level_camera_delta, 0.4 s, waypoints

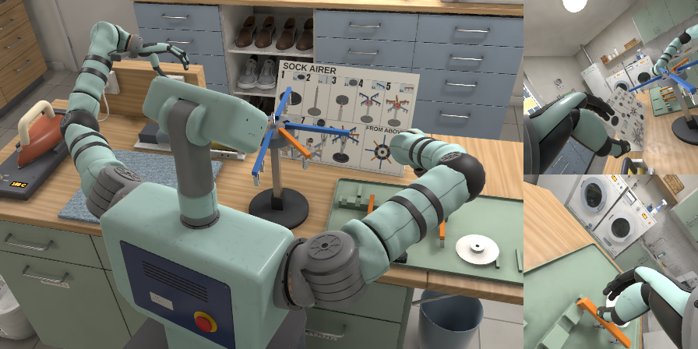R 412 913 963, 7 100 -1, 97 -7 -25, 19, tips 12 23 104, 20 55 105, 5 56 105. L -282 664 1266, 49 84 -23, -87 43 -25, 48, tips 13 -9 104, 18 -70 105, 3 -70 105. Base. Camera 1879, -4 64 77, 100 7 0

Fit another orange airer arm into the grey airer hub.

R497532498499500495501t500500500i500500500m500500500 L500500500500500500501t500500500i500500500m500500500
